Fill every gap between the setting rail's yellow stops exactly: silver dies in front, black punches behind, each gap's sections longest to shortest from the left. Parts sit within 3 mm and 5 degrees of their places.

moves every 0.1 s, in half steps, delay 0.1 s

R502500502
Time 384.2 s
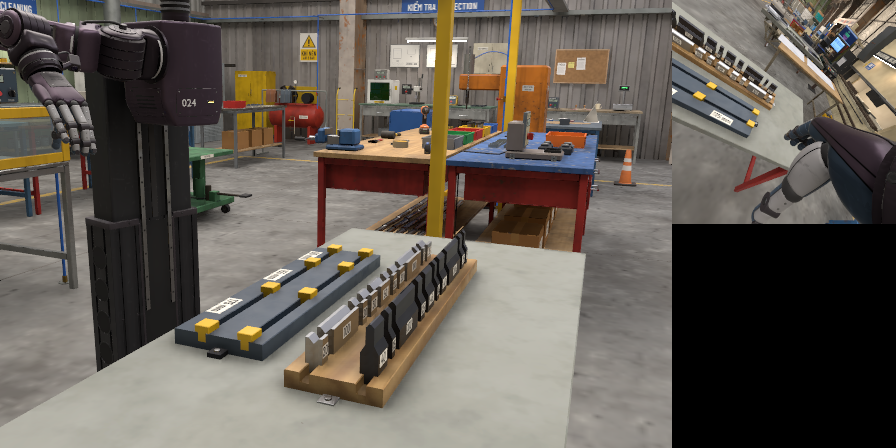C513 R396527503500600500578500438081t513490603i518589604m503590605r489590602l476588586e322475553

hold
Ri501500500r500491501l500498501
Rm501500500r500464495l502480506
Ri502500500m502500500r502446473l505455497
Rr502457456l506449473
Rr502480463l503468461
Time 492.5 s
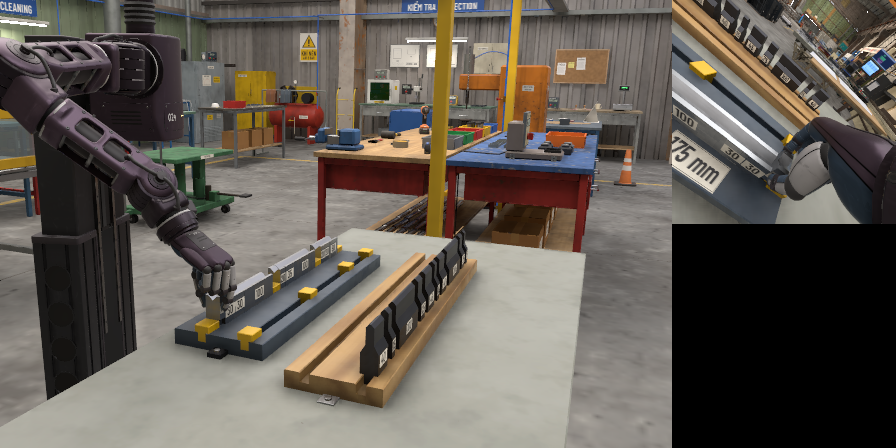C513 R455585485503600501592498460012t512521604i512555606m505538552r491536547l482535543e380499492

R501510504e512498496
R500508502
R500508502
R500506502
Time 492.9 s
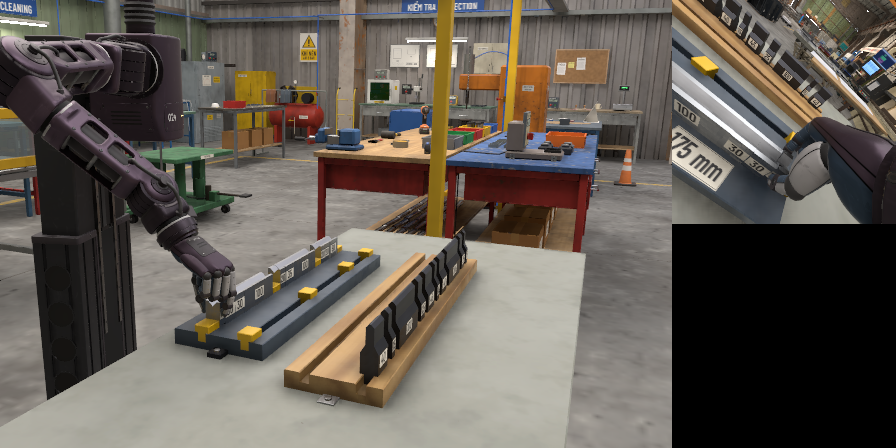C513 R455587485503600501592498460012t512521604i512555606m505538552r491536547l482535543e382499492

R500504502
hold
Rt503515496i503485495
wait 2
Rt501508498i501492498
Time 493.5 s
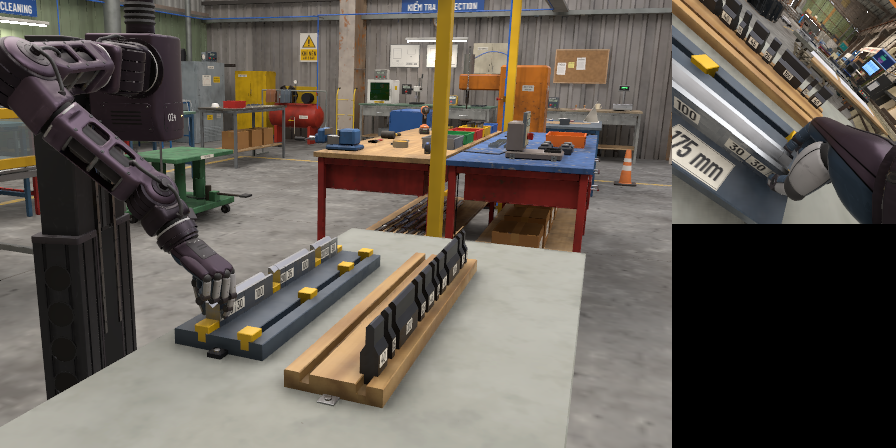C513 R455588485503600501592498460013t513521604i513555606m505538552r491536547l482535543e383499492

R500500502t499500500i499500500
Rt499498500i499502500
R500500500t499496500i499504500
R500498500t500492500i500510500m500500502r500500501l500500501
R500496502m500500505r500499504l500500503
R500484502t500497500i500505499r500499503l500499503
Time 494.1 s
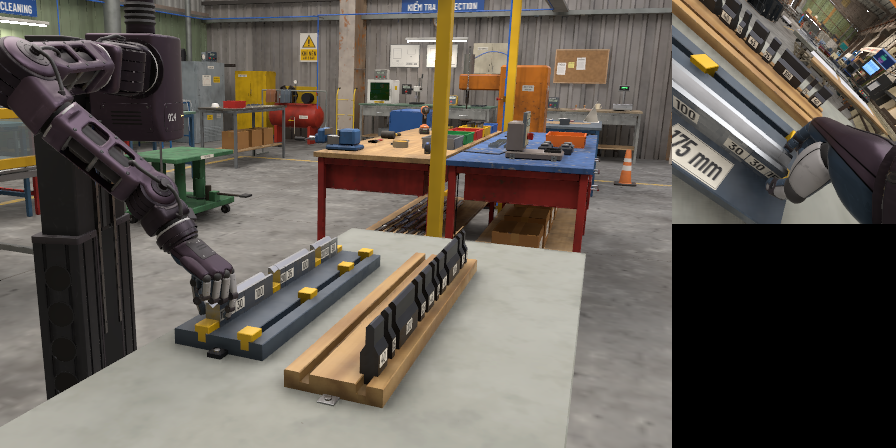C513 R455588485503600501592498460025t512514604i513564606m505538555r491535549l482535544e382499492

R502472502m500500505r500499505l501497503
R503458504m500499504r500499504l501498503
R505448505m500499504r500499504
R514452512m500499503r500500502l500500502
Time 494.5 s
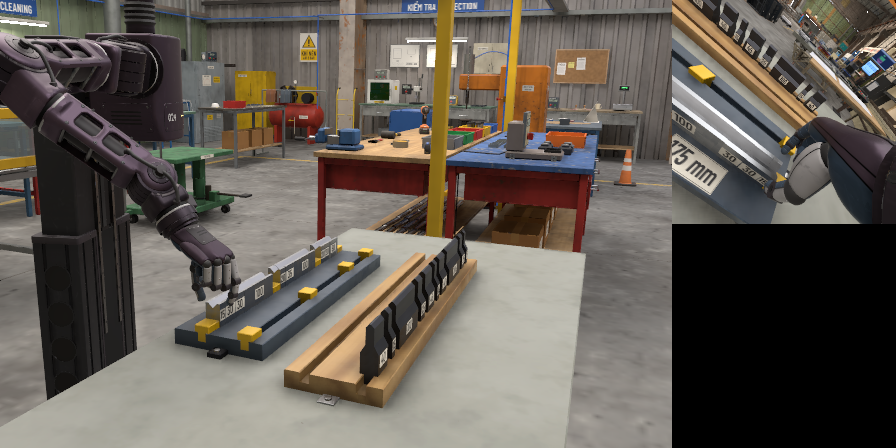C513 R455579485503600501591498460025t512514604i512565605m505537560r492534554l482533548e378497493

R525462519
R529478522r500500501l500500501
R527490518l500500501
R518496512
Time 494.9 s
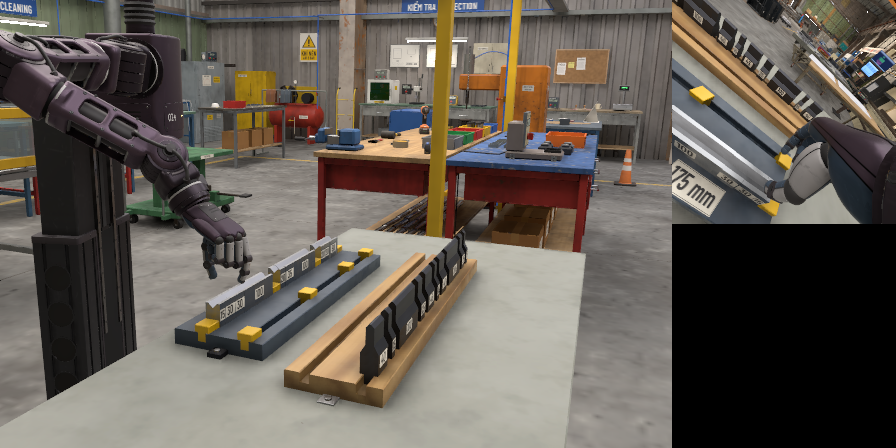C513 R461574489503600501592498460024t512514604i512565605m505537562r492534556l482533550e380497492

hold
hold
hold
Rt501500501i500501501m500500501
Rt500495502i501507502m500501510r500499504l501500501
